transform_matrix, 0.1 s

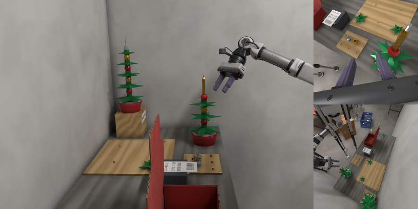R 751 -134 247, 10 67 -74, 99 -14 0, 44. Base. Camera -64 919 512, 74 -63 -24, -66 -75 -4
matrix: 0.099 0.990 0.097 0.751 0.730 -0.138 0.670 -0.134 0.677 0.005 -0.736 0.247; gripper: 0.044
base: 0.000 0.000 0.000

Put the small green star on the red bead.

matrix: 0.010 1.000 0.007 0.729 0.753 -0.012 0.658 -0.085 0.658 -0.001 -0.753 0.241
